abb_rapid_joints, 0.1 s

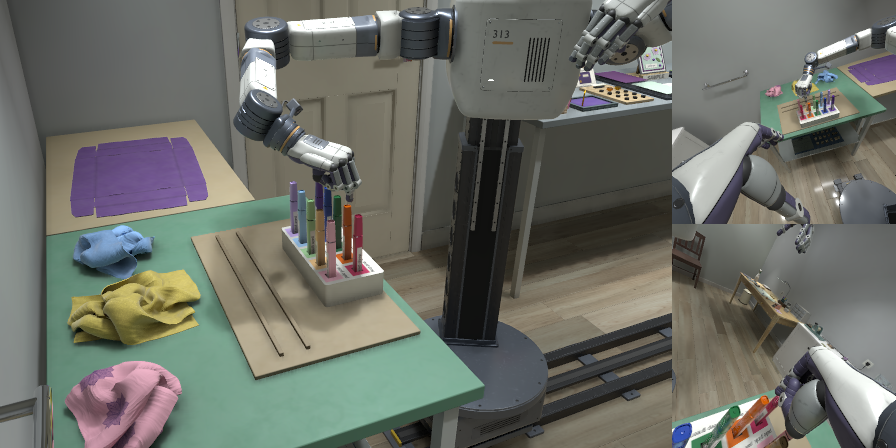R joints 83 79 -96 90 -32 64 98, 477 -353 998, 1 35 -94, 28 90 33, 0, tips 21 44 80, 17 47 124, 6 43 74, -10 40 66, -22 39 59. L joints -34 134 60 113 146 -55 5, 400 79 1254, -31 -16 -94, -60 80 6, 96, tips 15 12 123, 21 -106 124, 4 -106 125, -13 -107 122, -28 -104 102. Torso joints 727. Base. Camera 1503 -284 1456, -89 -8 -45, -9 100 0
T_ROB_R: MoveAbsJ [83.1,79.4,-96.1,89.8,-32.3,64.0,97.7], vmax, fine, tool0;
T_ROB_R: g_MoveTo 0.0;
T_ROB_R: Set_thumb [20.8,44.3,80.4];
T_ROB_R: Set_index [17.5,47.1,124.2];
T_ROB_R: Set_middle [6.1,43.4,74.3];
T_ROB_R: Set_ring [-10.1,40.1,65.7];
T_ROB_R: Set_little [-22.1,38.9,59.3];
T_ROB_L: MoveAbsJ [-34.0,133.6,59.6,112.7,145.5,-54.9,4.7], vmax, fine, tool0;
T_ROB_L: g_MoveTo 96.0;
T_ROB_L: Set_thumb [15.0,12.0,123.1];
T_ROB_L: Set_index [21.1,-105.6,124.2];
T_ROB_L: Set_middle [4.0,-106.2,125.3];
T_ROB_L: Set_ring [-12.5,-106.9,121.5];
T_ROB_L: Set_little [-28.1,-104.4,102.2];
Set_torso [727.1];
Set_base [0.0,0.0,0.0];

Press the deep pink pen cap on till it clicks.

T_ROB_R: MoveAbsJ [82.2,74.0,-95.6,86.0,-32.2,62.4,98.1], vmax, fine, tool0;
T_ROB_R: Set_thumb [21.3,44.4,80.0];
T_ROB_R: Set_index [17.5,47.0,124.1];
T_ROB_R: Set_middle [6.1,43.4,74.2];
T_ROB_R: Set_ring [-9.9,40.1,66.5];
T_ROB_R: Set_little [-22.0,38.5,59.8];
T_ROB_L: MoveAbsJ [-33.9,133.6,59.6,112.9,145.5,-54.9,4.9], vmax, fine, tool0;
Set_base [-0.1,0.0,0.0];
